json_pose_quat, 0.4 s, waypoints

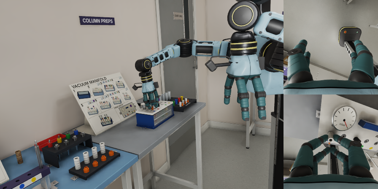R 533 -143 117, -15 3 -99, -31 -95 2, 8, tips 18 -12 131, 19 12 130, -19 4 128, -19 -7 129. L 291 418 265, 0 0 -100, 0 -100 0, 112, tips 19 66 131, 19 -66 131, -19 -66 131, -19 66 131. Base. Camera 510 972 451, 7 -97 -23, -99 -5 -9
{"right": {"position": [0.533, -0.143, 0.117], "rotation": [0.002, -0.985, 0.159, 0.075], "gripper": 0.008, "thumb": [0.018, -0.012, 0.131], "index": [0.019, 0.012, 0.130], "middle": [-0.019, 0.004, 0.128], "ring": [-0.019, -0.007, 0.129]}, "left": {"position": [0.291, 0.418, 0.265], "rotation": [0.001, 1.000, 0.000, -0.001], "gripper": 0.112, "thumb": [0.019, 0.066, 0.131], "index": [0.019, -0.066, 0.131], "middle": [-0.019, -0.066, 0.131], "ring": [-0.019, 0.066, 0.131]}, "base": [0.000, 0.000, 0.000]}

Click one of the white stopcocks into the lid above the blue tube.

{"right": {"position": [0.532, -0.143, 0.113], "gripper": 0.000, "thumb": [0.019, 0.010, 0.119], "index": [0.019, -0.020, 0.110], "middle": [-0.019, -0.021, 0.111], "ring": [-0.019, 0.019, 0.111]}}
